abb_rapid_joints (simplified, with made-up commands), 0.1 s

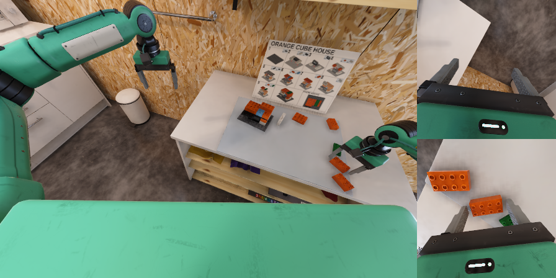R joints 76 97 -95 114 -96 72 -102, 382 -560 33, 0 0 -100, 87 50 0, 79. L joints 96 39 -86 94 95 -98 55, 620 198 235, 0 0 -100, 0 100 0, 110. Torso joints 554. Base. Camera 126 0 574, 57 1 -82, 1 -100 0
T_ROB_R: MoveAbsJ [76.1,97.4,-95.3,114.5,-96.4,71.6,-102.1], v10, fine, tool0;
T_ROB_R: g_MoveTo 78.5;
T_ROB_L: MoveAbsJ [96.4,39.2,-85.6,93.5,95.5,-98.0,54.9], v10, fine, tool0;
T_ROB_L: g_MoveTo 110.0;
Set_torso [553.9];
Set_base [0.0,0.0,0.0];

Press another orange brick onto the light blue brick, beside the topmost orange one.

T_ROB_R: MoveAbsJ [75.7,97.2,-95.6,114.2,-96.7,70.8,-102.0], v50, fine, tool0;
